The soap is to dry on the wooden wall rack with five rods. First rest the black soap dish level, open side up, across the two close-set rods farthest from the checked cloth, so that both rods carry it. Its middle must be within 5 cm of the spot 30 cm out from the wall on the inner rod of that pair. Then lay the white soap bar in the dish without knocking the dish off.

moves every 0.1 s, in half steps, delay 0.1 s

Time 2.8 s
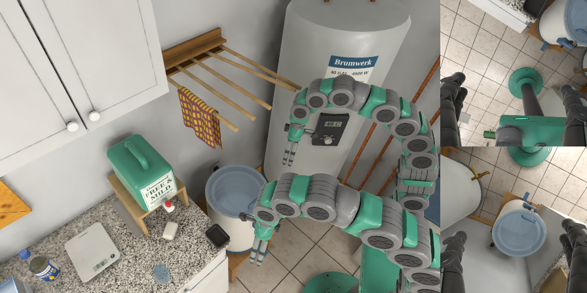C548 R569724445500600500462500407126t500425646i512574647m488574647e627648422 L528724346500600500538500593126t500575645i512426647m488426647e586648322

hold
R494506492496506502500t500503501i500498501m500498501 L500500487500498500500
R484514481492518503500t500511504i500492503m500492503 L500500469500494500500
R470526467485530508500t500504501i500497501m500497501 L502502452500488500500
R460536455480542512500t500510503i500492502m500492502 L501502440500486500500
R452542446475550513500t500517503i500487503m500487503 L502502433500484500500
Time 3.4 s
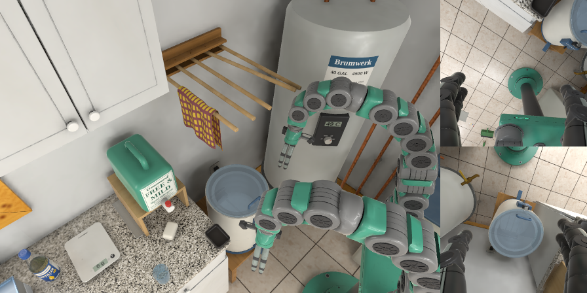C548 R564728440495600493449492414120t500432648i512569649m488569649e626649423 L529724339500600500532500595126t500575645i512426647m488426647e587647319

R450548441471556512500t500495498i500505498m500505498 L502502430500484500500
R447550439468558512500t500489496i500508497m500508497 L502502430500484500500
R446550438466558513500 L503504432498484499500
R448550434464556511500 L503502432498484499500
R448548437464554508500 L502502433498486499500
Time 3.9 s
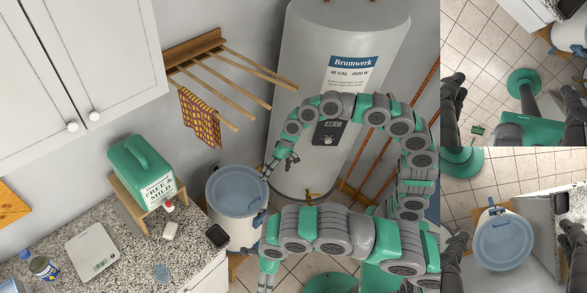C548 R549741423475593472416465459126t500428646i512572647m488572647e624656427 L529725319500600500517500599126t500575645i512426647m488426647e590646306

R450550436461554506500 L501500440499488502500
R447550436459554505500 L502502452499488502500
R447552436456550502500 L502500467
R446552438453548499500
R446552438452548498500
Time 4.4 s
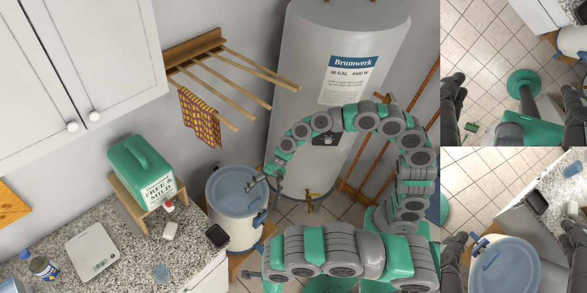C548 R534753406457579455410459514126t500427646i512572647m488572647e618666431 L529725309500600500510500600126t500575645i512426647m488426647e591645300

R450552436451544495500
R443554438450542497500
R433558443450540497500
R424566451454536498500
R419572462462530499500
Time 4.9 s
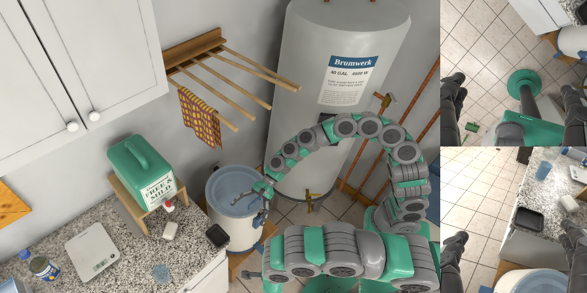C548 R517767391442559443422479558126t500427646i512572647m488572647e607688440 L529725309500600500510500600126t500575645i512426647m488426647e591645300

R417570477470524501500
R418568488477520502500
R430554495486514504500
R449544498492510503500
R469524502496506505500
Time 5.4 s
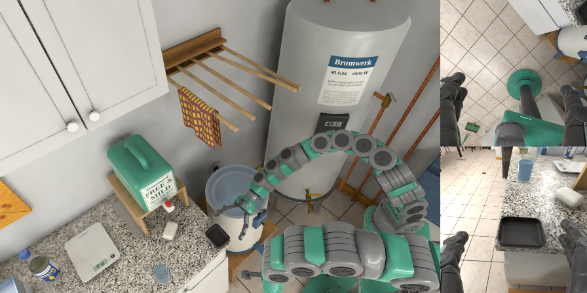C548 R500781388435549442430491571126t500427646i512572647m488572647e596708440 L529725309500600500510500600126t500575645i512426647m488426647e591645300

R489510501
hold
hold
R497502497t500501500
R485514493t500505500i500495500m500495500
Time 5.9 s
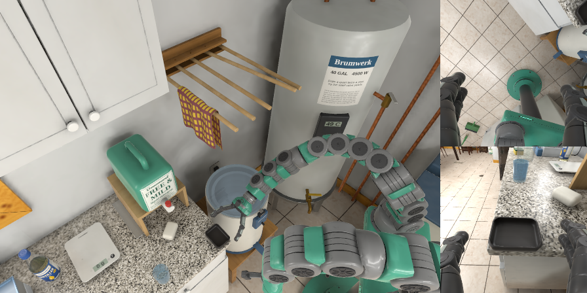C548 R497783388433547442431491572126t500427646i512572647m488572647e593713439 L529725309500600500510500600126t500575645i512426647m488426647e591645300

R475526486t500505500
R469536481t500504500i500496500m500496500
R469540478t500500501i500499500m500499500
R474536478t500503501i500497501m500497501e469528471
R482528484t500501500i500501500m500501500e476518479
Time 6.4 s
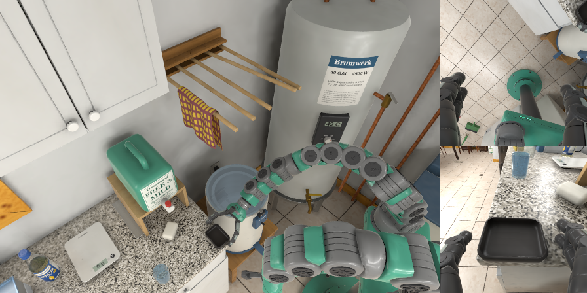C548 R490792383433547442431491572117t500432646i512567647m488567647e586720432 L529725309500600500510500600126t500575645i512426647m488426647e591645300

R490516494t500503500i500498500m500498500e485510490
Rt500500499i500500499m500500499e495504496
R500498500t500501500i500499500m500499500
Rt500506501i500496501m500496501
R500500500t500503500i500496500m500496500
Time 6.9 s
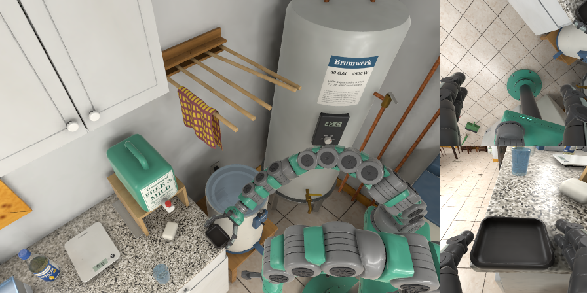C548 R489794382433547443432491572112t500436646i512565647m488565647e584721430 L529725309500600500510500600126t500575645i512426647m488426647e591645300

Rt500508499i500491499m500491499
Rt500508499i500490499m500490499
Rt500508499i500489499m500489499
Rt500501500i500495500m500501500
Rt500493500i500495500
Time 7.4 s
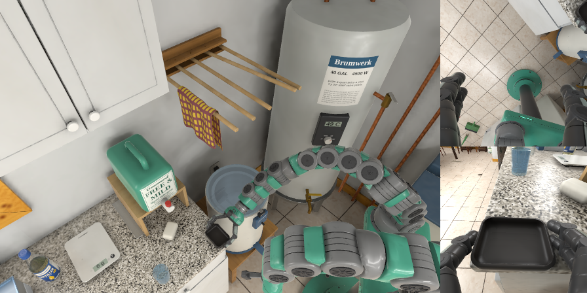C548 R489794383433547443432491572094t500443645i512551646m488556646e584721430 L529725309500600500510500600126t500575645i512426647m488426647e591645300

Rt500500501i500498501m500495501
Rt500507501i500494501m500489501
Rt500513501i500492500m500487500
hold
Rt500511500i500494499m500487500
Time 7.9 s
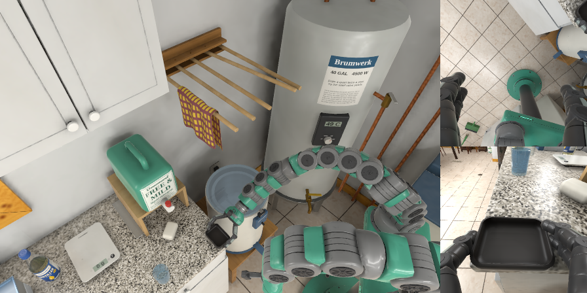C548 R489794383433547443432490572089t500443646i512543647m488555646e584721430 L529725309500600500510500600126t500575645i512426647m488426647e591645300

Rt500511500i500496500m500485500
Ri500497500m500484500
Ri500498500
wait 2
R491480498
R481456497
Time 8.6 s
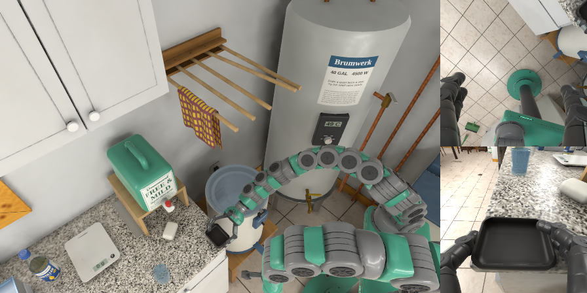C548 R488793382433547443432491572086t500444645i512539646m488556646e584720430 L529725309500600500510500600126t500575645i512426647m488426647e591645300

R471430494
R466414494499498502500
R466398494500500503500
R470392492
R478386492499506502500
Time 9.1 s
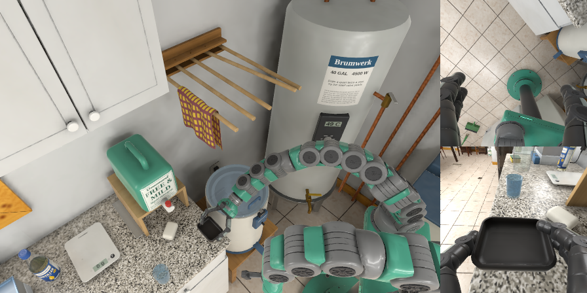C548 R480770381432546443432490572086t500444645i512539646m488556646e581705425 L529725309500600500510500600126t500575645i512426647m488426647e591645300

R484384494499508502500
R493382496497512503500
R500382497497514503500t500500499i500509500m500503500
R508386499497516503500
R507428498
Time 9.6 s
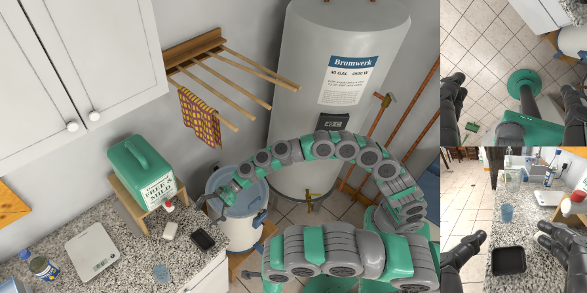C548 R478740380426544450440490579076t500452645i512545647m488545646e588685419 L529725309500600500510500600126t500575645i512426647m488426647e591645300

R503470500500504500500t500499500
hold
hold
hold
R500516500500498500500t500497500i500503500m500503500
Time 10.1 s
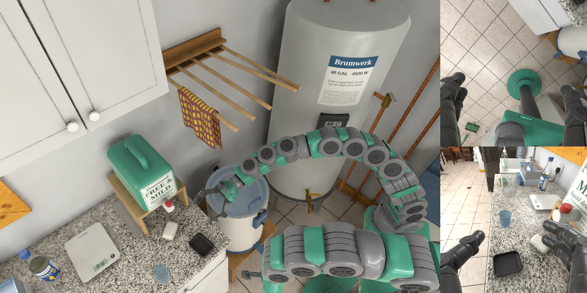C548 R479736380425544451441490580080t500451645i512548646m488548646e590683418 L529725309500600500510500600126t500575645i512426647m488426647e591645300

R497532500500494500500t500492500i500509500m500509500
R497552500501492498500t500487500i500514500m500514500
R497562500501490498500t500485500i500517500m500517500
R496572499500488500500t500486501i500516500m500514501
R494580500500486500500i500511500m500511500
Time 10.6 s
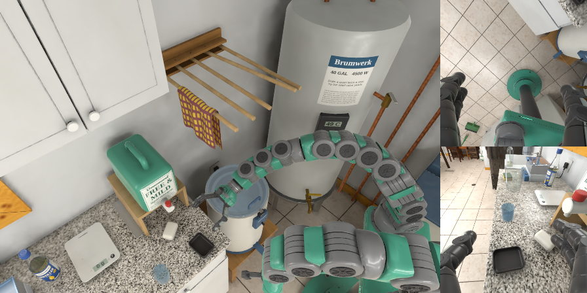C548 R478749380429545446435490576116t500434646i512567647m488566647e585692421 L529725309500600500510500600126t500575645i512426647m488426647e591645300

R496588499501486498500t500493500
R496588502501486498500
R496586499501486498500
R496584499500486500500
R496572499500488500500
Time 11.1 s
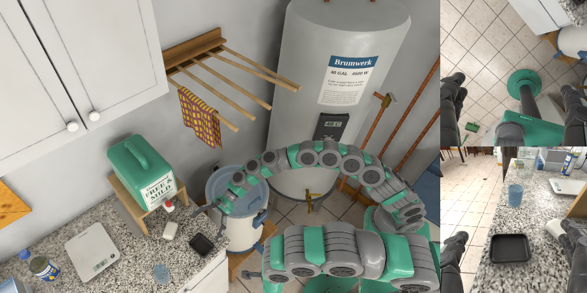C548 R477772380437546437426490567126t500427646i512572647m488572647e576709423 L529725309500600500510500600126t500575645i512426647m488426647e591645300

R496564499500490500500
R498550499500492500500
R500536500500496500500
R500520500
hold
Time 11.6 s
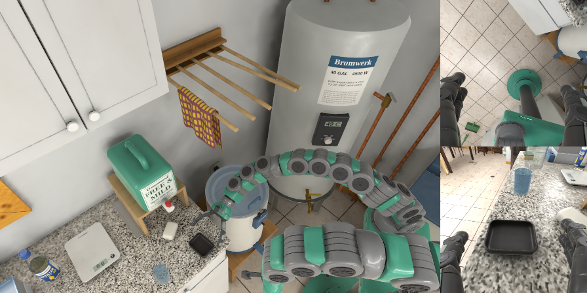C548 R477783380441547434422490562126t500427646i512572647m488572647e572718423 L529725309500600500510500600126t500575645i512426647m488426647e591645300

hold
R493514489500498500500t500503500i500497500m500497500
R484530479t500505500i500495500m500495500
R479540472t500505500m500495500
R480538475t500504500i500496500m500496500
